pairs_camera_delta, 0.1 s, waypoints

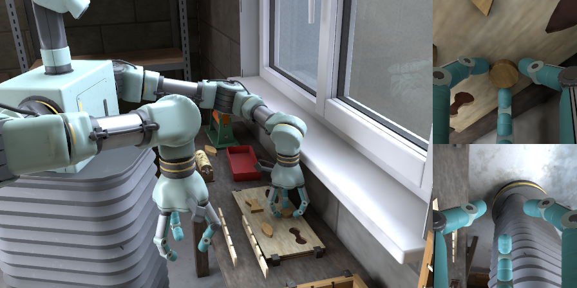R -58 182 770, 4 91 40, -99 -1 11, 49, tips 0 -33 147, 28 16 147, -28 16 147. L 198 186 1198, 4 91 40, 4 -40 91, 40, tips 0 26 146, 24 -15 146, -25 -15 146. Base. Camera 1472, -4 -92 -40

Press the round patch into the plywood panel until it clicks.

R: position x=+0 y=-1 z=+1 grip=+1 thumb thumb_x=+0 thumb_y=+1 thumb_z=+0 index index_x=+0 index_y=+0 index_z=+0 middle middle_x=+0 middle_y=+0 middle_z=+0 | L: position x=-5 y=-9 z=-4 rotation rx=+0.1 ry=+0.1 rz=-0.1 grip=+3 thumb thumb_x=+0 thumb_y=+2 thumb_z=+0 index index_x=+1 index_y=+0 index_z=+0 middle middle_x=-1 middle_y=+0 middle_z=+0 | base forward=+0 left=+0 turn_left=+0.0
